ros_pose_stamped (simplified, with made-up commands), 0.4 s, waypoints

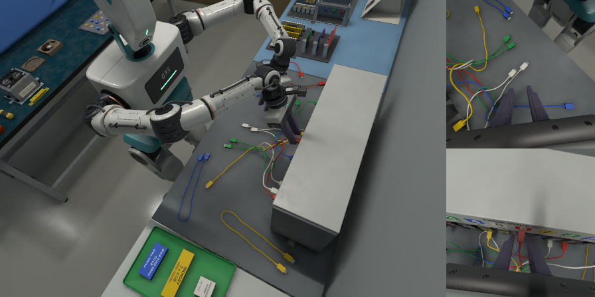R 613 34 189, 42 0 -91, 0 -100 0, 30. L 433 191 104, -18 -29 -94, -85 53 0, 30. Base. Camera 712 -481 968, -33 41 -85, 88 46 -13
right_pose: {position: {x: 0.6125, y: 0.0345, z: 0.1893}, orientation: {x: 0.977, y: 0.000, z: 0.213, w: 0.001}}
right_gripper: {position: 0.0302}
left_pose: {position: {x: 0.4328, y: 0.1912, z: 0.1035}, orientation: {x: 0.479, y: -0.860, z: 0.085, w: 0.151}}
left_gripper: {position: 0.0300}
base: {forward: 0.0000, left: 0.0000, turn_left: 0.000}

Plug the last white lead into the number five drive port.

right_pose: {position: {x: 0.5329, y: 0.0285, z: 0.2047}, orientation: {x: 0.975, y: 0.040, z: 0.217, w: -0.009}}
left_pose: {position: {x: 0.4279, y: 0.1835, z: 0.1414}, orientation: {x: 0.480, y: -0.860, z: 0.085, w: 0.151}}
base: {forward: 0.0005, left: -0.0001, turn_left: -0.001}
